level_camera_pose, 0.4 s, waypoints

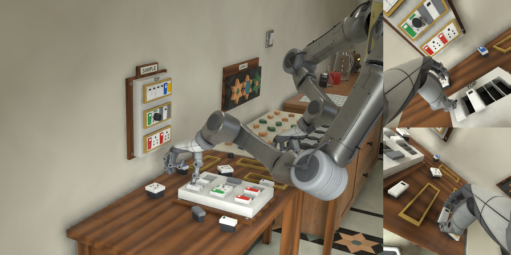R 337 594 1541, 0 100 0, -86 0 51, 39, tips 14 21 134, 25 76 136, 6 77 135, -11 45 61. L -16 567 1358, -13 99 8, 85 15 -50, 69, tips 12 -8 134, 26 -93 136, 7 -93 136, -11 -44 71. Camera 647, 1 29 96, 100 -2 0
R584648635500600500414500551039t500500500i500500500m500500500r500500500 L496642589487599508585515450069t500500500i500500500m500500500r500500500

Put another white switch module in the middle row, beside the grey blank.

R585648635500600500414500551024t503532491i498484496m500487495r500501499 L496639589485599509585517450069i500501500
